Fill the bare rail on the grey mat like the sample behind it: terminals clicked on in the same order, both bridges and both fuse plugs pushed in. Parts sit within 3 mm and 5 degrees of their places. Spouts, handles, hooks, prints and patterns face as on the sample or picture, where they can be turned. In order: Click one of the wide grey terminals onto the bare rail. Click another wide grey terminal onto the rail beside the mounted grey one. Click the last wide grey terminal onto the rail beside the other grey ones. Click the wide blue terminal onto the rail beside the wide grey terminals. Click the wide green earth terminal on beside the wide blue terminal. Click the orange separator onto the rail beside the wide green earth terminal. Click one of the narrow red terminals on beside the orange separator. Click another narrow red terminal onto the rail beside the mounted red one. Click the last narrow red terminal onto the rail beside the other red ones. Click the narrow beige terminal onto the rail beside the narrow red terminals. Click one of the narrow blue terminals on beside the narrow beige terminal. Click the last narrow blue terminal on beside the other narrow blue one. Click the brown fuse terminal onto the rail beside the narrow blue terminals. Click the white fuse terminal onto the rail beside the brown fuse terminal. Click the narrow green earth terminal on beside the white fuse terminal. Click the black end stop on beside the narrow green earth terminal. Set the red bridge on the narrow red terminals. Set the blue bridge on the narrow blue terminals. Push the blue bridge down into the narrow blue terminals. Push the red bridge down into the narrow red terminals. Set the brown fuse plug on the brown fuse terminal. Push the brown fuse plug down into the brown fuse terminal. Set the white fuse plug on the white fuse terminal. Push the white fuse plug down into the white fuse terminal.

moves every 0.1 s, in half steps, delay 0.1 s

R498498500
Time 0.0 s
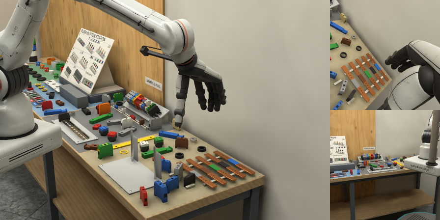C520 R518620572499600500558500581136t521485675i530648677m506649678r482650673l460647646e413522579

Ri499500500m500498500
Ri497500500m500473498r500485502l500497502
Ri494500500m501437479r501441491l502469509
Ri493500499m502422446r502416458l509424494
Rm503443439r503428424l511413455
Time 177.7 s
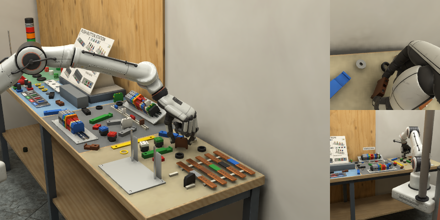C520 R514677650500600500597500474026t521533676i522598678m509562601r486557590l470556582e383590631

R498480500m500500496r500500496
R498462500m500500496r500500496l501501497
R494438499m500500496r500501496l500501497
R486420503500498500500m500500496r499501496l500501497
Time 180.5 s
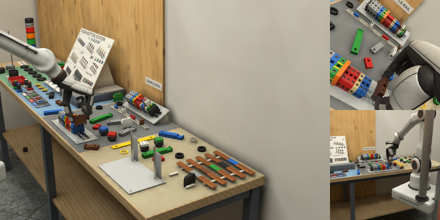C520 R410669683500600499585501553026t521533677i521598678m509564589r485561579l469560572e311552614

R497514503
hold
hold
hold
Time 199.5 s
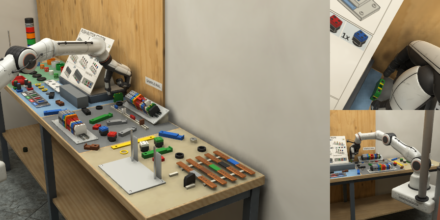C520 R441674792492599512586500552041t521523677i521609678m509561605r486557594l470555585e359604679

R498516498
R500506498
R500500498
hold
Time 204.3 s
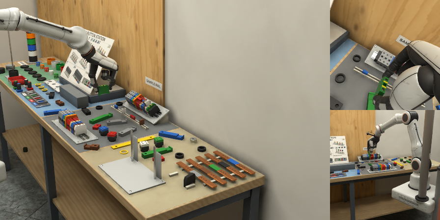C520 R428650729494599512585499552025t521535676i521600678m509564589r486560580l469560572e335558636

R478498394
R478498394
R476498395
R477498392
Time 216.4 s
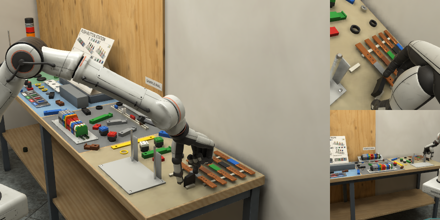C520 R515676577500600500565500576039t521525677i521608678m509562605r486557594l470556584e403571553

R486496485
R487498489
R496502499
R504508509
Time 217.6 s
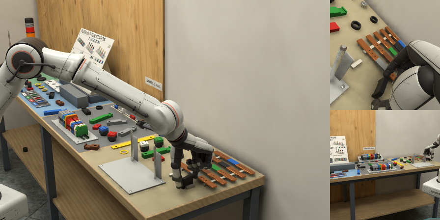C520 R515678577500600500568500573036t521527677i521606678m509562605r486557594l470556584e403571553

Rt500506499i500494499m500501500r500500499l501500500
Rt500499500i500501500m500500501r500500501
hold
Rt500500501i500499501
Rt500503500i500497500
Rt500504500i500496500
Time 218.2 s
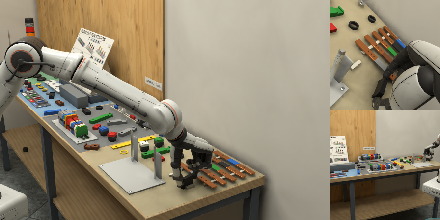C520 R515678577500600500569500572031t521530676i522603678m509562605r486557594l470556584e402571553

Rt500505500i500495500
hold
Ri500496499r500500499
Rt501513497i501487497m500500497r500501496l500500498
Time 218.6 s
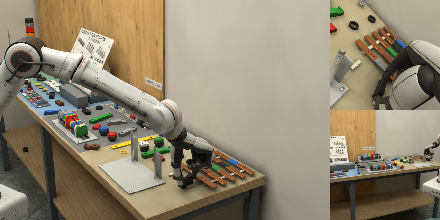C520 R515678577500600500569500572026t521533677i522599678m509561605r486557594l470556584e402571553

Rt502523494i503477494m500499495r500500496l500500496
R498496500t502527493i503475493r500500496
R498480500t502527493i504473493m500500495r500500496l501501496
R498460500t502526493i503473492m500500495r500500496l501501497
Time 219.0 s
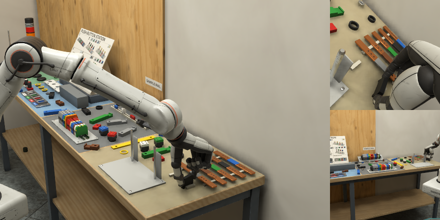C520 R515677577500600500569500572023t521536676i522599678m509561600r486557589l470556580e402571553

R498434500r500501496l501501497
R498412500m500500496r500501496l500501497
R495394503500502500500m500500496r500501496l500501497
R488392511
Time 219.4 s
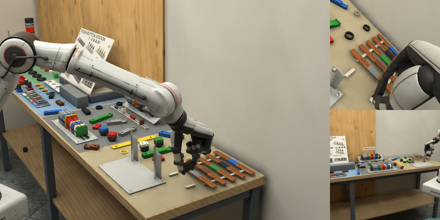C520 R514660577500600500570500572023t521535676i521598678m509561594r486558584l470558576e396567554

R473398525500504500500m500501496r499501496l500501497
R458408540
R438432559500504500500
R426460570498504502500m500502498r500502499l500501499
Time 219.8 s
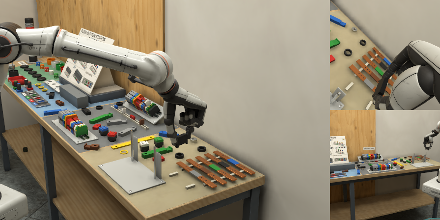C520 R506641585501600500572499570024t521535676i521598678m509562590r486559580l469559573e384560556

R419480578498504502500
R419492578500504502500
R417498576500504502500
R417498578500504502500
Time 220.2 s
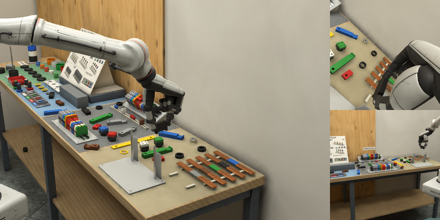C520 R489639602500600499574500567024t521535676i521598678m509564589r486560580l469560572e368555559

R417496578500504500500
R415498579500504500500
R417498578500504502500
R419498578502504502500
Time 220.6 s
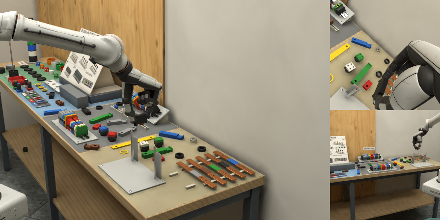C520 R471639619501600499577500564024t521535676i521598678m509564589r486560580l469560572e355552559

R417498578502506502500
R417498576500506502500
R417498578500504502500
R419498578500504502500
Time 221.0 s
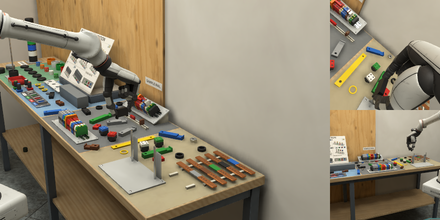C520 R454638636501600499579500561024t521535676i521598678m509564589r486560580l469560572e348552556

R417500576502504502500
R415500579502504502500
R417500578500504502500
R419502576500506502500
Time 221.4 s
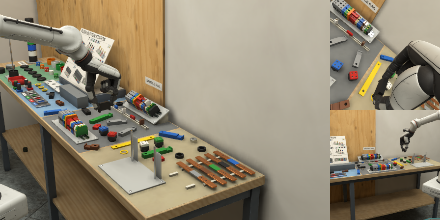C520 R437638653501600499581500558024t521535676i521598678m509564589r486560580l469560572e346552555

R419512576t501527493r499501499
R422526573501504504500
R433550565501504504500
R445572554502504502500
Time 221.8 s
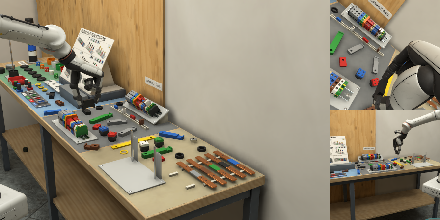C520 R421644669501600498584500555024t520535676i521598678m509564589r485561579l469560572e349552560

R461590538
R477598524502502502500
R488590511
R495574503
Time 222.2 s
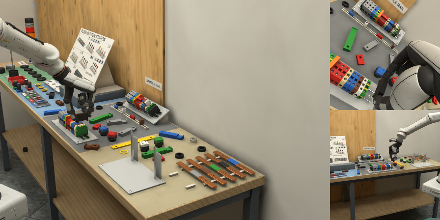C520 R415664675500600499584500554024t520535676i521598678m509564589r485561579l469560572e353553570

R498552500
R500536500
R500516500
R500504498500502500500
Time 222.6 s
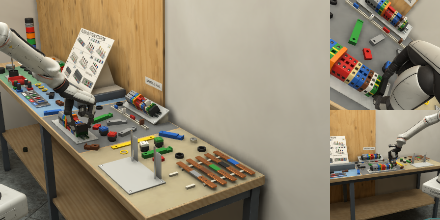C520 R414672676500600499584500554024t520535676i521598678m509564589r485561579l469560572e355554574

hold
hold
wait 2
R503498495
hold
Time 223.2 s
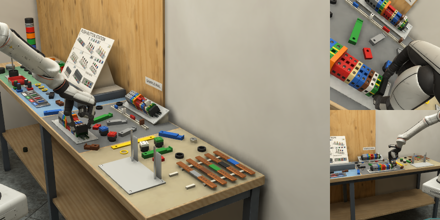C520 R414672676500600499585500553024t520535676i521598678m509564589r485561579l469560572e355554574

hold
hold
R502504500500500502500
R503508503502500502500
R503510503502500502500
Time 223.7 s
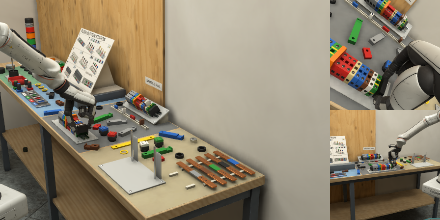C520 R415673676499600499585501553024t520535676i521598678m509564589r485561579l469560572e355554575

R500508502
R500508502
R498510502
R498512500
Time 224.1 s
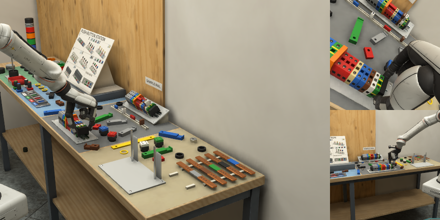C520 R415675677499600500585501553024t520535676i521598678m509564589r485561579l469560572e356555576

R498514498
R498516498
R500522498
R500522498
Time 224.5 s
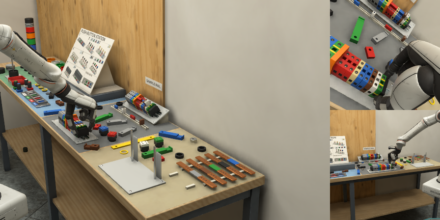C520 R415677677499600501585500553024t519535676i521598677m509564589r485561579l469560572e356555577

hold
hold
R499508496
R499498496
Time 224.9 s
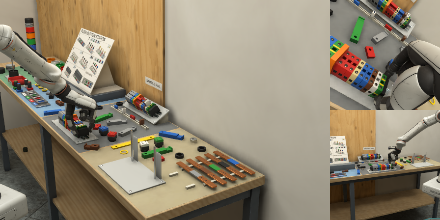C520 R415677677499600500585501553024t519535676i521598677m509564589r485561579l469560572e356555577

R499494496
R499492496
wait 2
R500496498t502513497i502486497
Rt499500500i500499500
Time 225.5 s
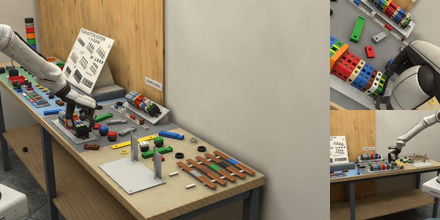C520 R415677677499600500585501553025t520535676i521598677m509564589r485561579l469560572e356555577

R500480498t500499500i500501500
R502462502t500499500i500501500
R513438511502500498500t500498500i500501500
R527428527503502495500t501493500i500507500m500499505r500499502l500499502
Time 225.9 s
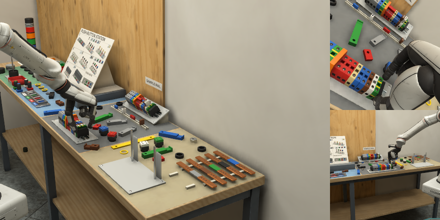C520 R416669678500600501585500553027t520534676i521600678m509564589r485561579l469560572e355554574

R546438547505504493500i500505500m500498510r501497509l501497507
R562460564506504488500m500498512r500499507l501498505
R573482576509506484500i501501500m500499510r500499504l501498507
R575494579510506481500t501500500m500500506r500500503l500500504
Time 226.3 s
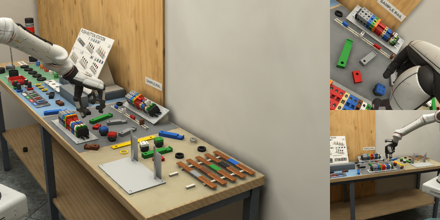C520 R428659691508600505586491550035t520527676i521605678m509561601r486559587l469557579e359557582

R575502579510506481500m500500504l500500502
R575504575510506481500r500500503l501500502
R573512576512506481500r500500503
R569520570511506483500r500500503
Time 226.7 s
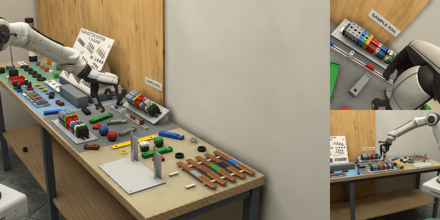C520 R445660709520598510586478545035t521527676i522606678m509561605r486558590l469557582e366564597

R558532555509504486500r500500503l500499502
R544540539508504488500r500499502
R526538523r500499502
R514528509l501499501
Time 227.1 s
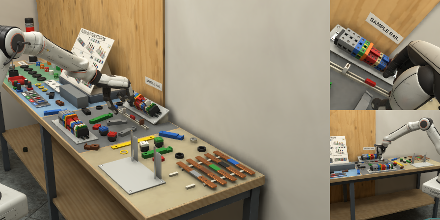C520 R455668718527596512586471542035t521527676i522606678m509561605r486557593l469556584e372573607

R506516501
Rl501500500
hold
hold
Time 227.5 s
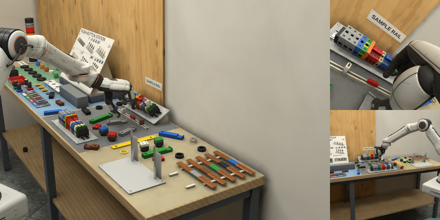C520 R456670719527595513586470542035t521527676i522606678m509561605r486557594l470555585e372574608

Rt505512501i504506500
Rt504517499
Rt504518499i504505500
Rt502519497i504501500
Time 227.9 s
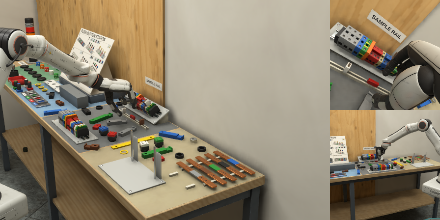C520 R456670719528595513585469542022t525543676i526611678m509561605r486557594l470556585e372574608

Rt502517497i504500500
Rt502517497
Rt502516496
Rt502516496
